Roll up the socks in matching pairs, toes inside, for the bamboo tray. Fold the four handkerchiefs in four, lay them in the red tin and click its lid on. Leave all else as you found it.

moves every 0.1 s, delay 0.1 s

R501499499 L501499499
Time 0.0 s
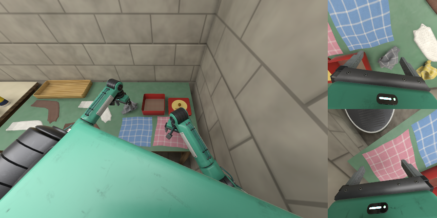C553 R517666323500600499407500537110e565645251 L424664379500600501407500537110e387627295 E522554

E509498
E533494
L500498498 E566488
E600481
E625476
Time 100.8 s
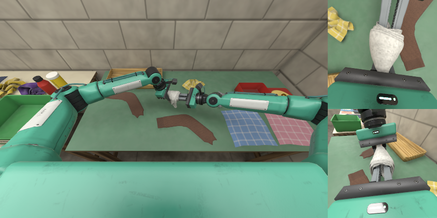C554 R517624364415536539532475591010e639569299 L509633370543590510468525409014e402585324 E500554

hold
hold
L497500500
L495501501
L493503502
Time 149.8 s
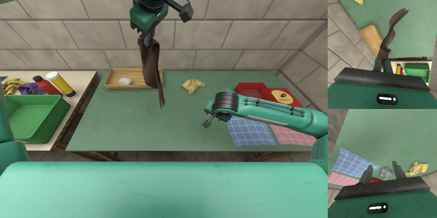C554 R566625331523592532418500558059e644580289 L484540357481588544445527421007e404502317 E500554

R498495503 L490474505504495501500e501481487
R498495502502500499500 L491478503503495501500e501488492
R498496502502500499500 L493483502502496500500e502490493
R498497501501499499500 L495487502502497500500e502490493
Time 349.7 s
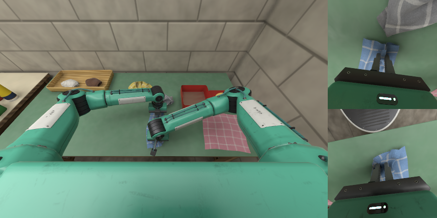C554 R491662308499600509400500499013e579589329 L489661350500599490600501501014e404589324 E500554

L500502499500500500495
R501502499 L500502499500500500495
hold
hold
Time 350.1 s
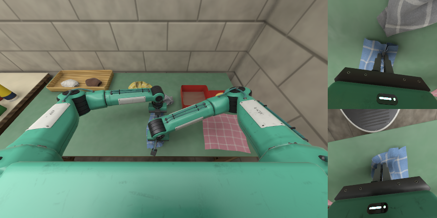C554 R492662308499600509400499499004e580589329 L489661350499599490600501501009e404589324 E500554

L500503499
hold
R501503499
hold
R501502499
hold
L500502499
hold
hold
hold
R501503499 L500503499
hold
R501502499
hold
L500502499
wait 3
R501503499 L500503499
hold
R501502499
hold
hold
L500502499
hold
hold
R501503499
L500503499
R501502499
hold
hold
L500502499
hold
hold
R501503499
L500503498
R501502499
hold
L500502499
hold
L500503499
hold
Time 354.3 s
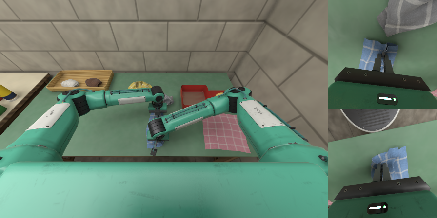C554 R492662308499600509400499499004e579589329 L489661350499599490600501501009e404589324 E500554

hold
R501503499
L500502499
R501502499
hold
L500503499
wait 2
R502498499 L502498499
R503492498 L503492499499500499500
R504485498500500499495 L505485500
R504480497 L506480500
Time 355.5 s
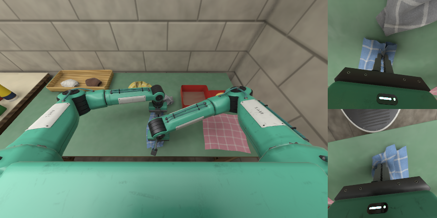C554 R492660308500600509400500499003e580588329 L490660350500599489600500501009e404589324 E500554

R505478497 L508476500
R506477497 L508475500
R507473499500501500500e507483504 L509472501500501500500
R508470498 L510470501
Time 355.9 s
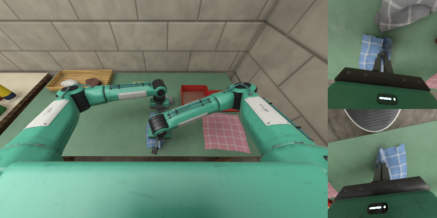C554 R494652307500600509400500499002e582584330 L492650350500599489600500501008e406585325 E500554

R510465498 L512464501
R512461497 L514461501
R513459497 L515458501
R513459497e513475502 L515458501
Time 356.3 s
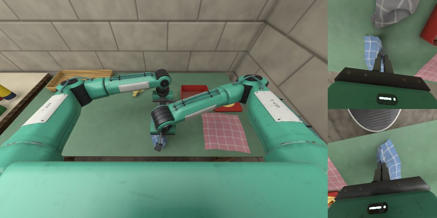C554 R498637307500600509400500500002e586575332 L497636351500599489600500500008e409579329 E500554

R513461498e513474501 L514461501
R511465498e511478500 L512466501
R509472498e509484499 L509472501
R507480497e507487499 L507480500
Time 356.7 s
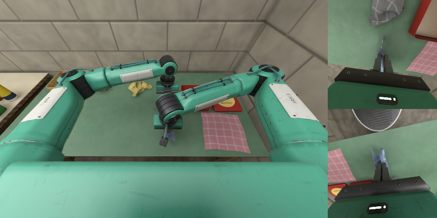C554 R504620306500600509400500500002e591565332 L503619351500599489600500500008e414571332 E500554

R503489498 L504489501
L501496500
R499500498
hold
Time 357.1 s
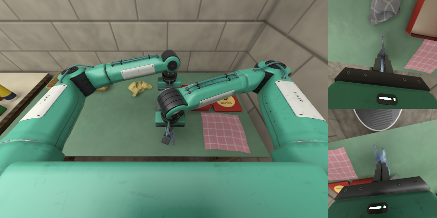C554 R505616306500600509400501500002e592561332 L505614351500599489600500500008e416569333 E500554

hold
hold
hold
hold
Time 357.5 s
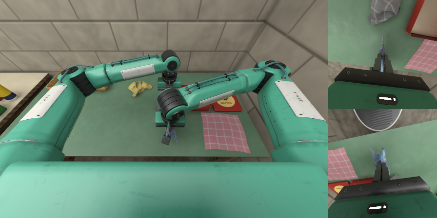C554 R505616306501600509400501500002e592561332 L505614351500599489600500500008e416569333 E500554

hold
hold
hold
hold
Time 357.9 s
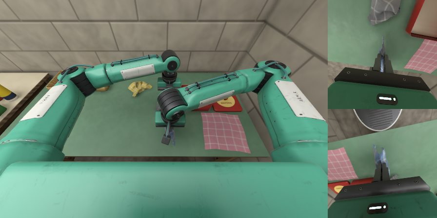C554 R505616306501600509400501500002e592561332 L505614351500599489600500500008e416569333 E500554

hold
R497506498 L497506500501499500500
R494512499499499500500 L494512500
R490517499 L490516499
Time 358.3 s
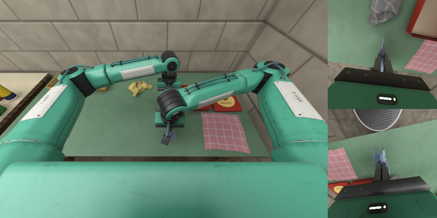C554 R505617306500600509400501500002e592562333 L504616351500599489600500501008e416569333 E500554

R488519499 L487518499501500500500e488506496
R485519499500500501500 L485518499
R484517498 L484516499
R481516498 L481515499
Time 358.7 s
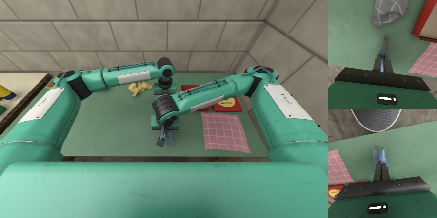C554 R500624306500600508400500499002e588567333 L499623351500599490600500501008e411572331 E500554

R478515499 L479515499
R476515499 L477514500
R476515498 L476514500
R478515499 L478515499
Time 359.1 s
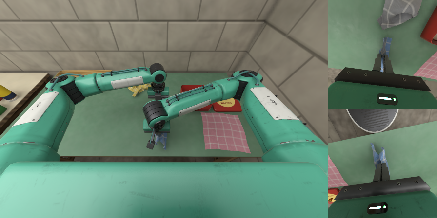C554 R491631306500600508400500499002e579572334 L490630351500599490600500501008e404575328 E500554

R480515499 L480515499
R481516498 L482516500
R482517498e482509499 L483516499
R483519499e484508499 L483518499
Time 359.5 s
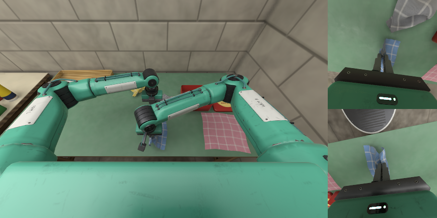C554 R482638306500600508400500499002e570577334 L482637351500599490600500501008e396578324 E500554

R484520499 L484519500
R485521498 L485521499
R485521499 L485520500
R485521499 L486520500
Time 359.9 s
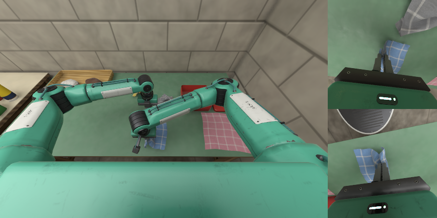C554 R476645306500600508400500499002e563581333 L476644351500599490600500501008e391581320 E500554

R486521499 L486520499
R487519498 L487518499
R488518498 L487517499
R488515499 L489514500e494502495
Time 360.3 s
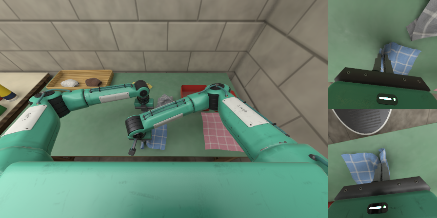C554 R469655306500600508400500499002e557586331 L469654351500599490600500501008e387584317 E500554

R489512499 L489512500
R491508499 L491508500
R492506498500500500510 L492505499500500500510
R493503499500500500507 L494501499
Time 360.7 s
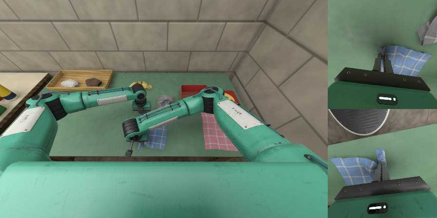C554 R465660306500600508400500499002e553590330 L464659351500599490600500501008e385585314 E500554

R494500499500500500509 L494500499
R495499500 L494499499
R495499499500500500509 L495499499500500500508
R495499499 L495499499
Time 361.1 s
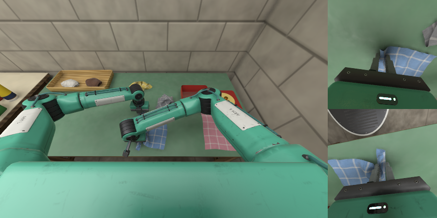C554 R462661306500600508400500499025e550590329 L461659351500599490600500501026e382585313 E500554

R495499499500500500509e495497501 L495499499500500500509
R496499499 L496498499
R497499499500500500509 L497498499501500500509
R498499499
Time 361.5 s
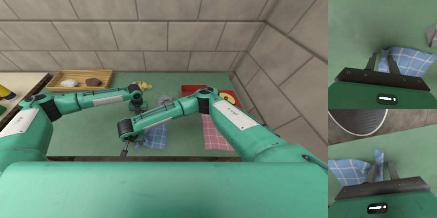C554 R459660305500600508400500499043e547590329 L459659351501599490600499501044e381585312 E500554

R499498499 L500498499
R501492498 L501492501
R502485497 L501485502
R503479496 L502479503
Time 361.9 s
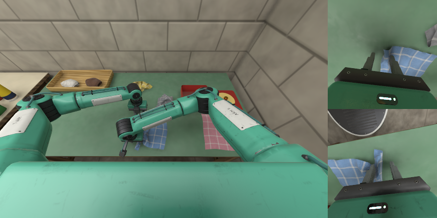C554 R459658305500600508400500499044e547589329 L459657352501600491600499501044e380584312 E500554

R505478495 L505478504
R510481495 L510480505
R516486495 L516485504
R522489494 L523489504
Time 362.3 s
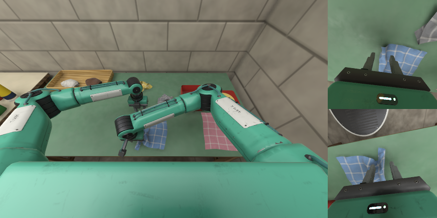C554 R462650304500600508400500499044e548586330 L461649354501600490600499501044e381581314 E500554

R526490494500500500497e523493505 L526491503500500501497
R524492495500500500497e521493504 L524492502
R519495496e517497502 L519494501
R511498497e511499501 L511496500
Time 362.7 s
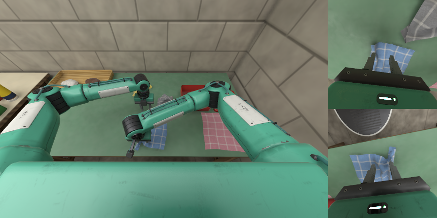C554 R470647302500600508400500499041e556583332 L470646355500600490600500501041e388581319 E500554

R504499498 L504498500
hold
hold
hold
